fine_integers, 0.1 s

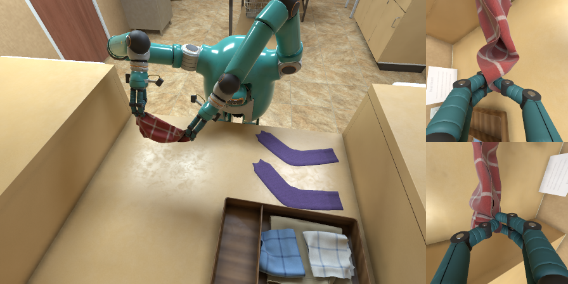R 489 -292 343, 49 -3 -87, 86 17 48, 0, tips 0 -4 142, 12 5 145, -12 7 145. L 500 -105 266, 45 -52 -73, -81 10 -57, 0, tips 0 2 143, 12 -5 145, -12 -6 145. Base. Camera 1010 120 878, -62 -17 -77, -22 98 -5
48949,-29177,34252,17420,20588,4178,0,0,-448,14169,1151,532,14473,-1151,727,14496,49986,-10476,26611,-17287,23006,-11462,0,0,244,14253,1152,-523,14516,-1151,-583,14509,0,0,0

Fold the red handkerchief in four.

48746,-29305,34086,17730,20352,4312,0,0,944,13364,1151,-830,13777,-1151,-521,13831,49958,-10547,26661,-17301,23001,-11441,0,0,-1232,13376,1151,875,13801,-1152,868,13810,-10,3,0
